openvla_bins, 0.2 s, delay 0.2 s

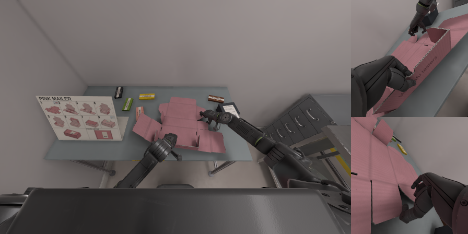R 199 16 822, -15 39 91, -63 -74 21, 29, tips 13 11 91, 13 67 91, 5 37 62, -8 34 56, -18 33 50. L -11 152 647, 3 55 83, -32 79 -52, 0, tips 13 -31 104, 18 -42 106, 2 -40 103, -10 -38 102, -24 -40 92. Base. Head 0 56. Camera 735, 0 -56 -83

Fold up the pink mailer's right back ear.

130 139 135 128 130 131 92 128 128 128 128 128 128 128 128 128 128 128 128 128 128 128 128 128 128 128 128 128 0 128 128 128 128 129 128 128 128 128 128 128 128 128 128 128 128 128 128 128 128
